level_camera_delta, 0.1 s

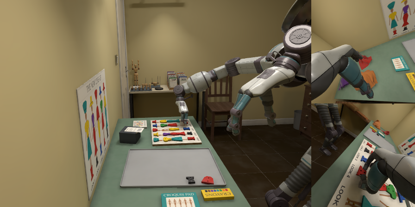R 200 614 1661, 0 100 -3, 2 -3 -100, 7, tips 25 39 133, 27 77 135, 9 56 78. L 277 242 640, -2 100 -1, 93 3 36, 119, tips 22 14 152, 30 -130 154, 6 -130 154. Base. Camera 645, -1 26 96, 100 2 0

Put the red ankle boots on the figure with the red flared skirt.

R500504502500499500493t501506498i500496498m500500500 L500500500 B500500500
